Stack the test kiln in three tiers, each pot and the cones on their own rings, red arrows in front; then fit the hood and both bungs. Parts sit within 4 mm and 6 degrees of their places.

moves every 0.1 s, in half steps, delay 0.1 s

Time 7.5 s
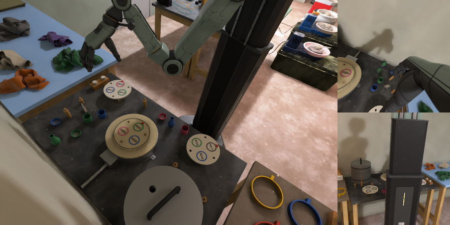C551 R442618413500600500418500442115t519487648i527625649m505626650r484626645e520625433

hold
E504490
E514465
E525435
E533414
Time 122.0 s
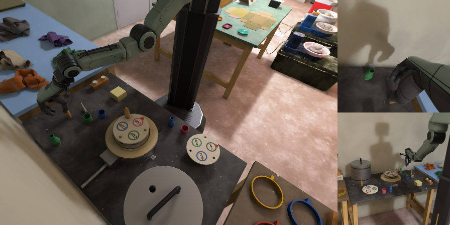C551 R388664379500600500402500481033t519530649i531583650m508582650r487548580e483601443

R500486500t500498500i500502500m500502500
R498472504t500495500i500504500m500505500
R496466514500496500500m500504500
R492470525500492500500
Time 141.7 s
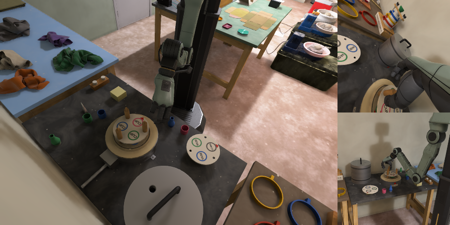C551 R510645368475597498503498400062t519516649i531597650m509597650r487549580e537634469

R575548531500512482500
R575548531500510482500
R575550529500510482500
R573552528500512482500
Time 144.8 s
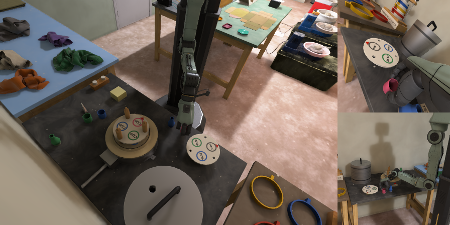C551 R542690380499600500486500401037t520527649i531583650m508583650r487548580e543637496

Ri500496500
Rt500503500i500501500m500498500
Rt500506499i500501500m500497499r500500497
R500498500r500500496
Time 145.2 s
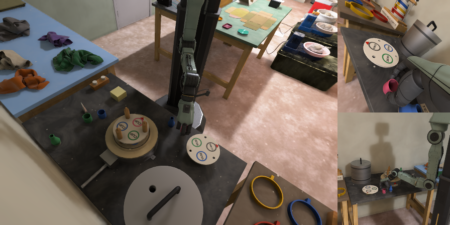C551 R542690380499600500486500401037t520527649i531582650m508583650r487549579e543637496

R498484501i499498499
R498466501i499497499m500497499r500500497
R494442499t500505499m500496499r500500497
R486422499502502499500r500500497
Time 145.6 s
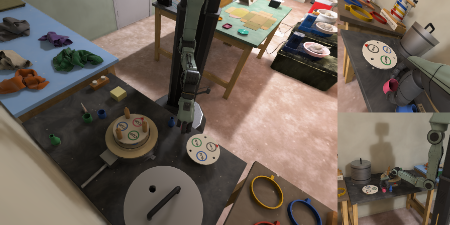C551 R542682380499600500486500401036t520527648i530582649m508583650r487549575e543637496

R473412496502504499500r500501497
R458412493500506500500t501506499i500497500r500501497
R444418492500506500500t501507499m500496499r500501497
R434428489502508499500r500501497
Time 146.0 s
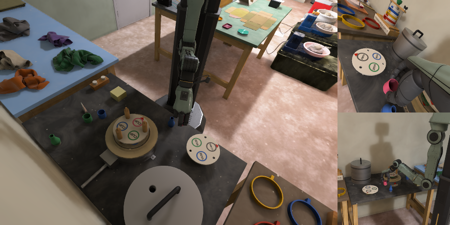C551 R533663379500600499482499402035t520528648i531581650m508582650r487550571e543637489

R423438488501510502500
R415446487501510502500t500507499r500501498
R413450486500510500500
R412452487500512500500
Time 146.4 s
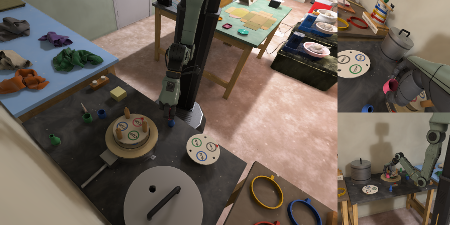C551 R515651376501600499475500403035t520528648i531581650m508582650r487551568e539636478

R413456489501512502500
R413456489501510502500
R415460487501510502500
R420468488501510502500
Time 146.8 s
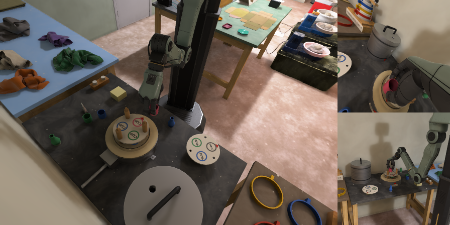C551 R495641374501600500467500406035t520528648i531581650m508582650r487551568e531633467

R433490491500510503500
R447512492498508501500
R464536494
R477550498501502502500
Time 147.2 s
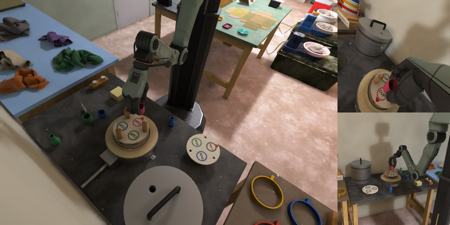C551 R483643372501600500462500408035t520528648i531581650m508582650r487551568e526632464

R490548500
R497534500498502501500
R500518500
hold
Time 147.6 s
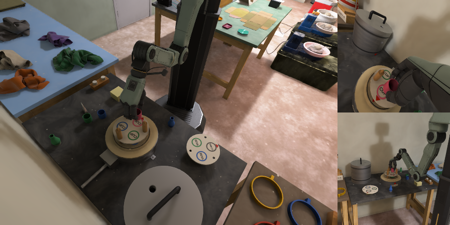C551 R481651372500600500461500408035t520528648i531581650m508582650r487551568e528633467

hold
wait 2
R502512499
R502522499
R502526499
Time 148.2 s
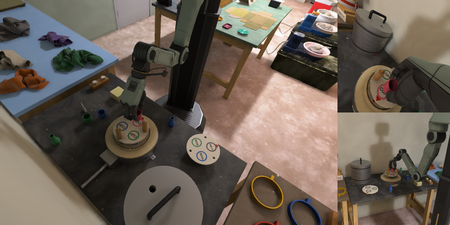C551 R481653372500600500461500408035t520528648i531581650m508582650r487551568e528633468

R502526499
R500520500
R500512500t500505499m500497499r500501500
R500506500t500502500i500499500m500499500r500501500
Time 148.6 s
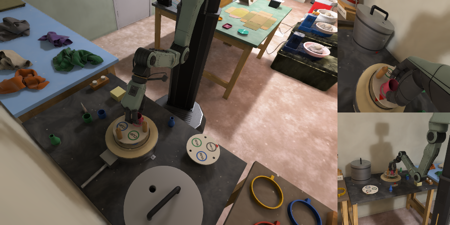C551 R481658371500600500461500408035t520528648i531581650m508582650r487551568e529634469

Rt500499500i500501500m500501500r500499500
Rr500499500
R500500500t500499500i500501500m500501500
Rt500499500i500501500m500501500
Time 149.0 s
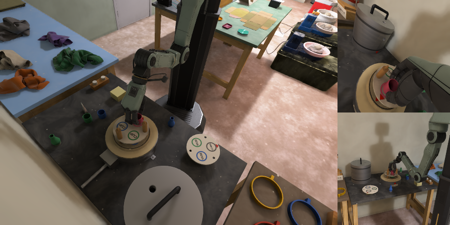C551 R481658371500600500461500408038t520526649i531583650m508584650r487551568e529634469

Rt500497500i500503500m500503500
Rt500494500i500508500m500507500r500499503
Rt500494500i500509500m500508500r500499506
Rr500497508
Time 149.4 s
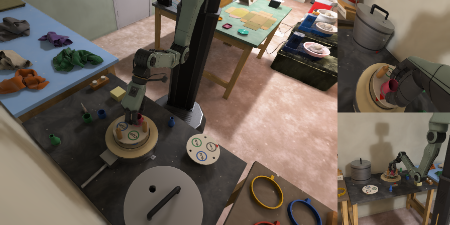C551 R481658371500600500461500408048t519522649i531588650m509589650r487550570e529634469

Rr500499507
R500496500r500500505
R500482500t500497500i500503500m500503500r500500503
R498464501t500496500i500504500m500504500r500500502
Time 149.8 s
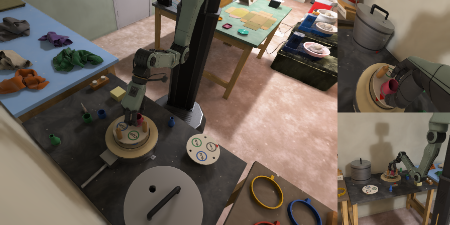C551 R482658371500600500461500408055t519519649i531593650m509593650r487549578e529634469

R490442503
R478428505
R464434509
R447454515
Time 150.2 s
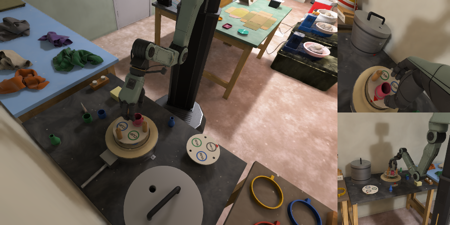C551 R478644372500600500461500408062t519516649i531596650m509597650r487548579e524631463

R428480520
R414502524
R408520527
R405530526
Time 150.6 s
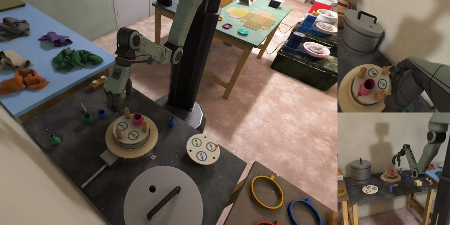C551 R461641377500600500461500408062t519516649i531597650m509597650r487549579e515629462

R405536526
R405536526
R406536528
R406536528
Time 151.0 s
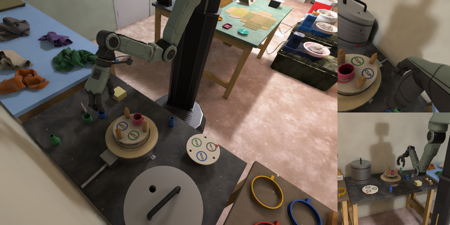C551 R440649383501600500461500408062t519516649i531597650m509597650r487549579e506626463

R408538527
R409542525
R418552523
R430566519
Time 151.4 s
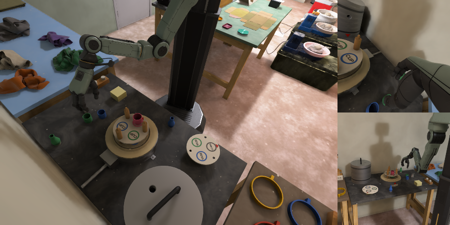C551 R419659389501600500461501408062t519516649i531597650m509597650r487549579e496621463

R452576514
R472576507
R488562502
R497540500
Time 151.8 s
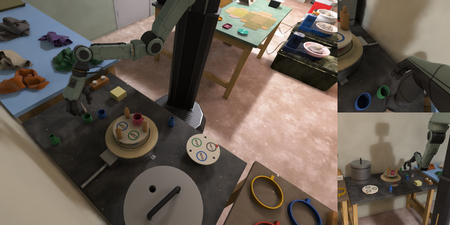C551 R410675392501600500461501408062t519516649i531597650m509597650r487549579e491618463

R502518499
hold
R502500499
hold
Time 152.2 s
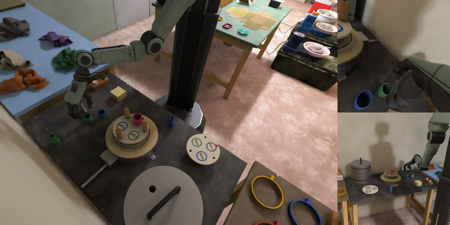C551 R409678392500600500460500408062t519516649i531597650m509597650r487549579e492619464

hold
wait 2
R500512500t500503500i500498500m500498500
R500526500i500499500m500499500
R500538500t500506500i500497500m500497500r500500499
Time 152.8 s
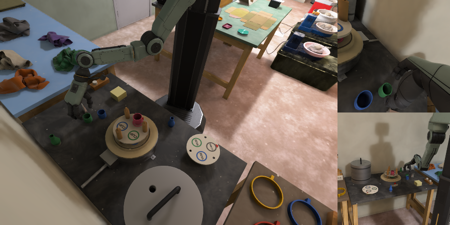C551 R410681392500600500461500408060t519517649i531596650m509596650r487549579e492618463

R500542500t500501500i500498500r500500501
R501536502t500501500r500500501
R501524502t500505499i500497499m500497499r500500498
R500512500t500502500i500497500m500497500r500500499
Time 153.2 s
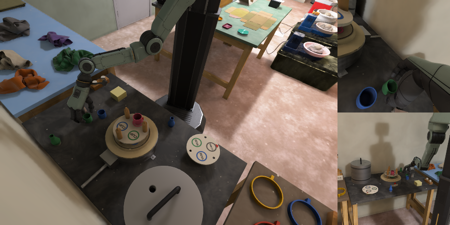C551 R410689392500600500461500408055t519520649i531594650m509594650r487548580e491618463

R500504500t500504500i500495500m500495500r500500501
Ri500496500m500495500r500500501
Rt500503500i500495500m500495500
Rt500503500i500496500m500495500
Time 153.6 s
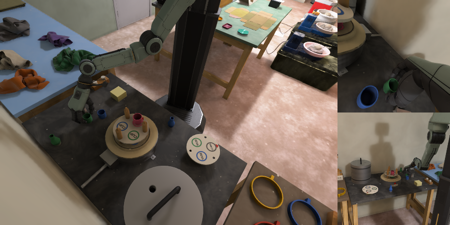C551 R409690392500600500461500408045t520524648i531588650m509588650r487548580e491618463

Rt500503500i500496500m500495500
Rt500503500i500495500m500495500
Rt500503500m500498500
Rt500499500i500496500m500501500
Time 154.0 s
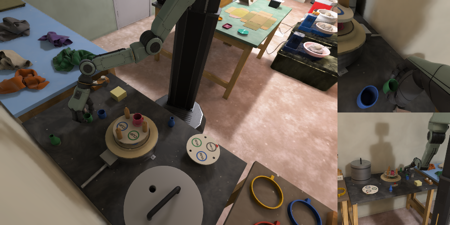C551 R410690392500600500460500408037t520527649i531582650m509583650r487549580e491618463

Rt500501500i499500500m500499500
Rt500505499i499499499m500496499r500500499
Rt500508499i500498500r500500496
R502498499t500506499i500498500
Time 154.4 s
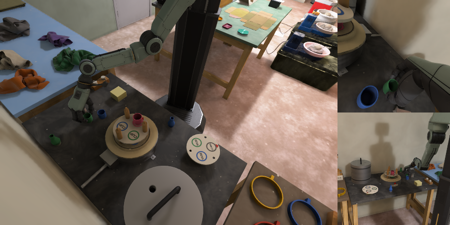C551 R410690392500600500460500408036t520527649i530582650m509582650r487549579e491618463

R502482499r500500496
R503462497500498500500r500500497
R511438494500496500500i500497499r500500497
R521420488500492500500t500506499r500501497
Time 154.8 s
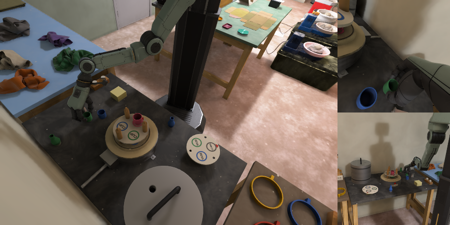C551 R410684391500600500461500408036t520527648i531581650m509582650r487549574e492619463

R539414478500486500500m499496499r500501497
R556418470502482499500t501508499r500501497
R569432461502478499500
R575440456500474497500r500501498
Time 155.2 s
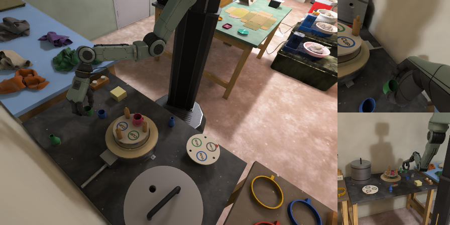C551 R420666386499600500472500404035t520527649i531581650m508582650r487550570e496621462

R580444455500474497500
R581446454499474498500
R581448454499472498500t500507499r500501499
R581446454502472499500
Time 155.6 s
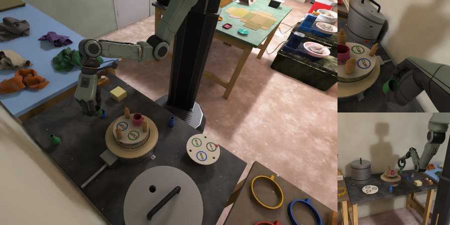C551 R438653376499600499491499400035t520528649i531581650m508582650r487551568e500621457

R581446454502474499500
R580446452500474497500
R580446452500472497500
R581448454499472498500
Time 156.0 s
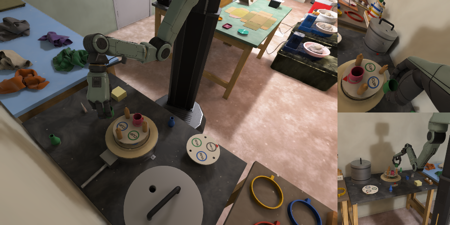C551 R455642366499600500512500401035t520528649i531581650m508582650r487552568e502619450

R580460455499474498500
R572478459502476499500
R560506466502480499500
R547530472499486498500
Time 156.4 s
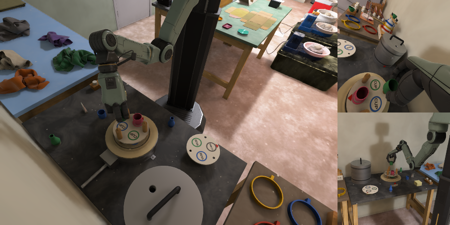C551 R472635357499600501531501405035t520528649i531581650m508582650r487552568e506617443

R532556482499490498500
R518568490499494498500
R510558497
R504540499
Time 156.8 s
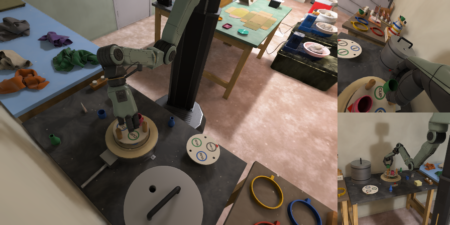C551 R479647353500600501537500407035t520528649i531581650m508582650r487552568e510619445

R500518500
hold
hold
R500500500
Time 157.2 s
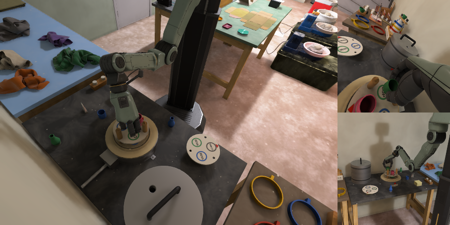C551 R479651353500600500537500407035t520528649i531581650m508582650r487552568e510620446

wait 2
R500512503
R498522504500498500500
R500526503
R500524500
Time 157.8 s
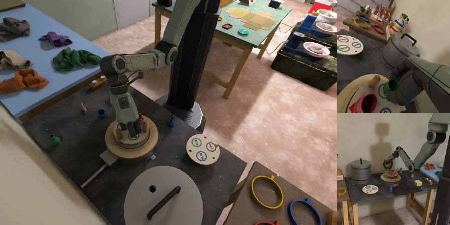C551 R479654354500600500538500407035t520528649i531581650m508582650r487552568e510621447

R500520500
R500512500t500505499m500497499
R500506500t500502500i500499500m500499500
Rt500499500i500501500m500501500
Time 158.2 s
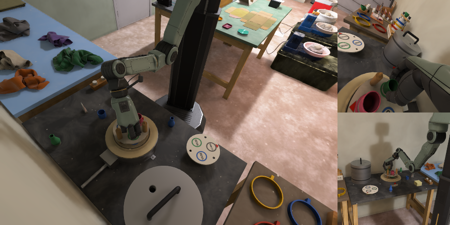C551 R479658354500600500538500407035t520527649i531581650m508582650r487552568e511621447

hold
Rt500499500i500501500m500501500
Rt500499500i500501500m500501500
Rt500497500i500503500m500503500
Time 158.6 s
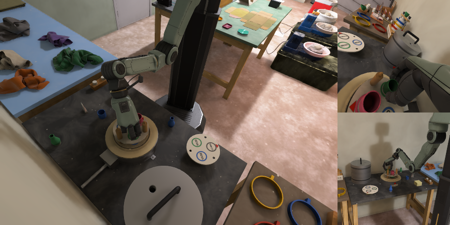C551 R479658354500600500538500407038t520526649i531582650m508584650r487552568e511621447

Rt500494500i500508500m500507500r500499503
Rt500494500i500509500m500508500r500497507
Rr500497508
Rt500499500r500499507
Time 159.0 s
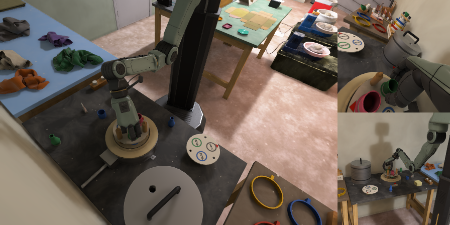C551 R479658354500600500538500407052t519520649i531591650m508591650r487549573e511621447

R500498500t500501500m500500499r500500505
R500484500t500497500i500503500m500503499
R498464501t500496500i500504500m500504500
R495440507500504500500m500504500r500500501
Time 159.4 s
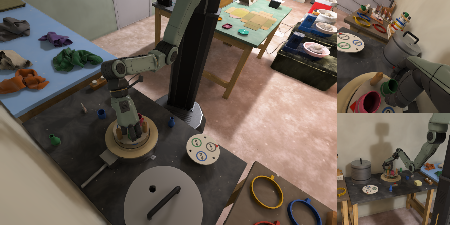C551 R479656354500600500538500407057t519518649i531594650m508594650r487549579e510621447

R489426512500506500500
R475430520500510500500
R466448531502514499500
R452472542502520499500
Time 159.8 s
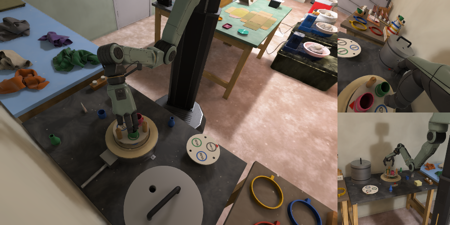C551 R475641357500600499532499405062t519516649i531596650m508597650r487549580e507619447

R441494551500526500500
R435520559501528502500
R431536562501530502500
R431544562500530500500
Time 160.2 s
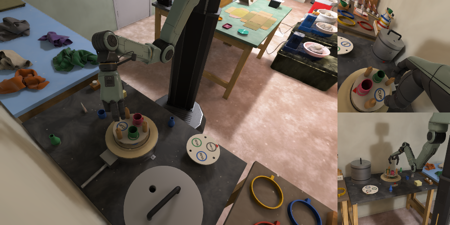C551 R461642369500600500512500401062t519516649i531596650m508597650r487549580e506623455

R431546562500530500500
R433546560501530502500
R433546560501528502500
R431546562501528502500
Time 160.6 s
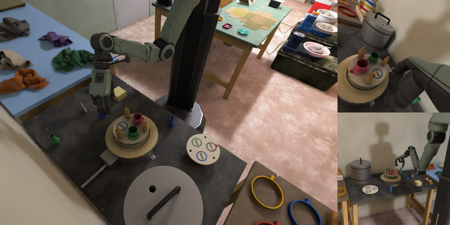C551 R446652383500600500489500401062t519516649i531596650m508597650r487549580e506626464

R433548560501530502500
R438554554501528502500
R446562547501524502500
R461570535501518502500
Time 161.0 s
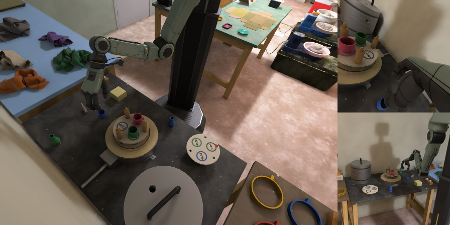C551 R431663396500600500468500405062t519516649i531596650m508597650r487549580e507628470

R478572521501510502500
R489558509500504503500
R497538503
R500518500
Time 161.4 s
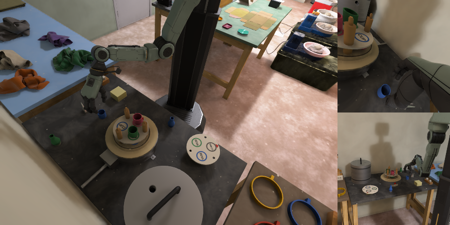C551 R427677400500600500461500408062t519516649i531596650m508597650r487549580e508629472

R502504499500500500500
hold
hold
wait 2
R501514502t500503500i500498500m500499500
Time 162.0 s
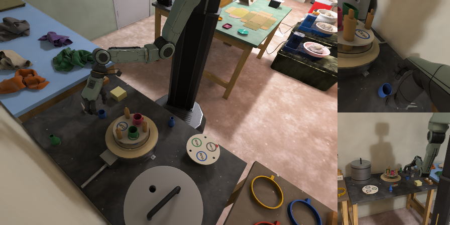C551 R427678400500600500461500408062t519516649i531596650m508597650r487549580e508629472

R501528502t500502500i500499500m501500500
R500538500t500506500i500498500m500498500r500500499
R500542500t500501500m500499500r500499500
R500534500r500500501
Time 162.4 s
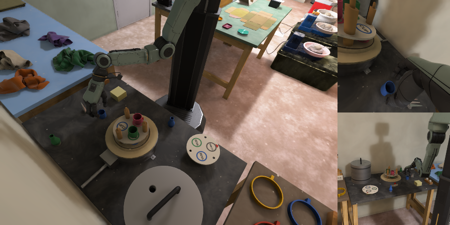C551 R427686400500600500461500408056t519520649i531594650m508595650r487548579e508629472

R500522500t500504500i500497500m500498500r500500499
R500512500t500501500i500499500m500499500r500501500
Rt500504500i500496500m500496500
R500502500t500504500i500495500m500495500r500500501
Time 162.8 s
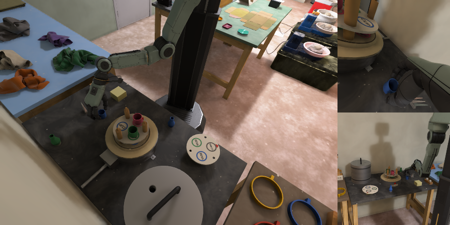C551 R427690400500600500461500408052t519522649i531592650m508594650r487549579e508629472

Ri500495500m500495500
Rt500504500i500495500m500495500
Rt500504500i500495500m500495500
Rt500504500i500495500m500495500
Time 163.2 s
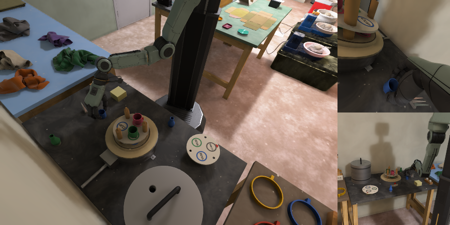C551 R427690400500600500461500408040t520527649i531585650m508587650r487549580e508629472

Rt500504500i500495500m500495500
Rt500500499i499500500m500495500
Rt500502500i499499500m500499500
Rt500507498i500497499r500500498
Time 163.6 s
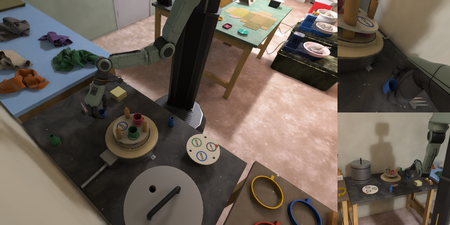C551 R427690400500600500461500408037t519527649i530583650m508583650r487549580e508629472

Rt500508499m500500499r500500496
R502498499t500506499m500498499
R502484499r500500496
R502464499500502500500t501506499r500500497
